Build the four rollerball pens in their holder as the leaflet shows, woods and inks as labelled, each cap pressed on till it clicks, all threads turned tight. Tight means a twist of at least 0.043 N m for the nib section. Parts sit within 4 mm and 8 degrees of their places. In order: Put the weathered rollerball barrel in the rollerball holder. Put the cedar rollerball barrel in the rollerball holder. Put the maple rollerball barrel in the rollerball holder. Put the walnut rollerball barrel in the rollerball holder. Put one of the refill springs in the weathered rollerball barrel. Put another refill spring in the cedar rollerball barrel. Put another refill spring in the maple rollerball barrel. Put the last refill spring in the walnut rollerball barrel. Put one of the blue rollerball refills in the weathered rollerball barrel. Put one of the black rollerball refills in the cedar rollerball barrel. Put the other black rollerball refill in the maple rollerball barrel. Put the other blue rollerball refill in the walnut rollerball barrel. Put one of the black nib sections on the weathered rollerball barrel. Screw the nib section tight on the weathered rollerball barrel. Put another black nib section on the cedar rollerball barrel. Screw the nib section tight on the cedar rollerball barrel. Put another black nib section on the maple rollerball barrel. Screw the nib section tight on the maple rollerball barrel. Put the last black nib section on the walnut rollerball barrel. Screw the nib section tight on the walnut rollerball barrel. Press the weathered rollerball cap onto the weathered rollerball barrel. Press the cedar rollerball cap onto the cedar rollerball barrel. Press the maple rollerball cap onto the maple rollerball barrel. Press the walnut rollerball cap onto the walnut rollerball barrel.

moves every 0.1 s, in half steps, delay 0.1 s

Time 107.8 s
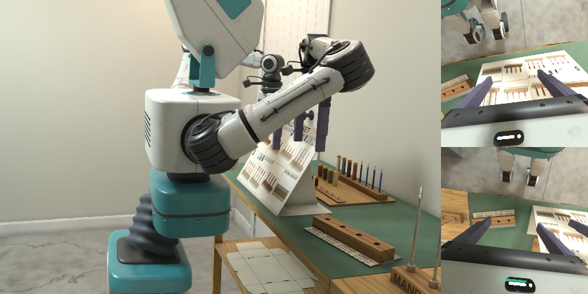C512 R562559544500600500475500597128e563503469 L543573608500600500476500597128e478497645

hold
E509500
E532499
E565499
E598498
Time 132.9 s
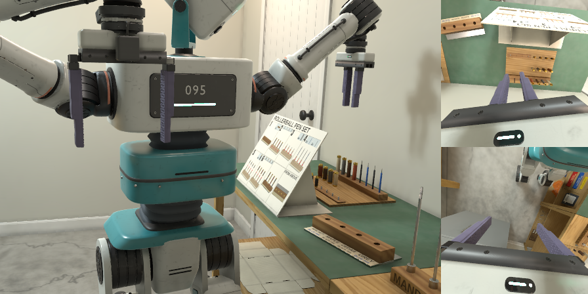C512 R461536424500600500591500541128e389491425 L610538613500600500452500588030e589471541

B499500500
B493500497
B483500493
B471500489
B461501486
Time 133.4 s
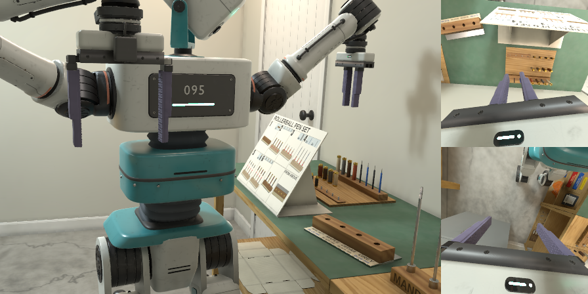C512 R459537427500600500592500540128e387491429 L610538614500600500453500588030e587471543

B453501483
B446501480
B440501478
B436501477
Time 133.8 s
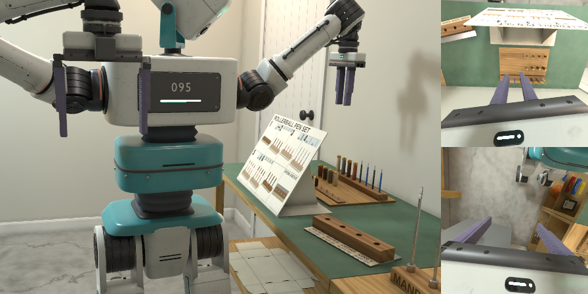C512 R449537443500600500593500536128e375491452 L607538624500600500457500590030e581471555

B435501476
B435502476
L502500498 B436502476
R500500500 B440501478
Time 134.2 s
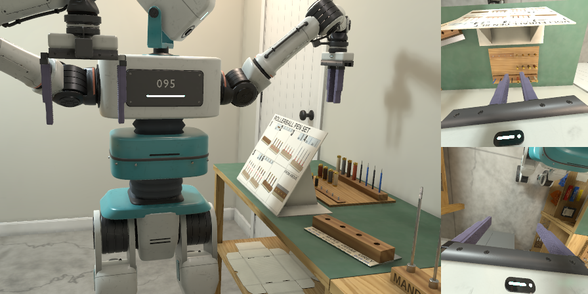C512 R432536472500600500596500529128e359491486 L603538640500600500464500593030e572471574

B445501480
B452501482
L500500500 B460501485
B469500488
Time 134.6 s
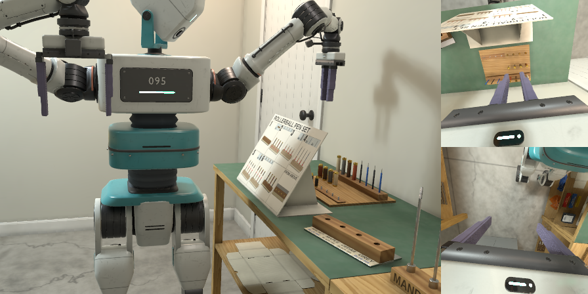C512 R417536501500600500597500522128e347491516 L600538657500600500471500596030e565471590

B480500492
L501500496 B491500496
R503502495
hold
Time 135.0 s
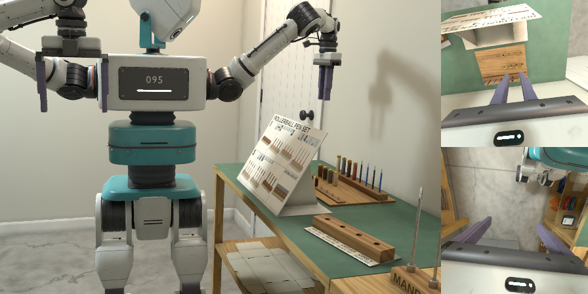C512 R413536512500600500598500520128e343491528 L599538663500600500473500596030e563471597

hold
hold
hold
hold
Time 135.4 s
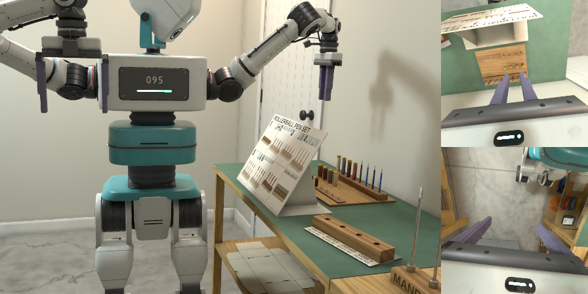C512 R413536511500600500598500520128e343491528 L600538662500600500473500596030e563471596

L516520505e522524503
L532544513e537542511
L547566520e539546523
L558578521e543558528
